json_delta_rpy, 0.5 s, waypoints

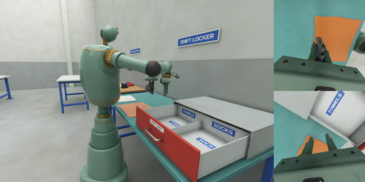R 430 -335 1037, 1 -1 -100, -72 -69 0, 40. L 440 -101 1033, -1 -5 -100, -98 19 0, 16. Base. Camera -205 -1158 1265, 41 89 -21, 91 -42 1

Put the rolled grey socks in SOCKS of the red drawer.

{"right": {"position": {"x": -0.1, "y": 0.0, "z": 0.0}}, "left": {"position": {"x": 0.0, "y": 0.0, "z": 0.1}, "rotation": {"roll": 0.0, "pitch": 0.0, "yaw": -0.2}, "grip": 0.09}, "base": {"forward": -2.1, "left": -11.3, "turn_left": 0.0}}
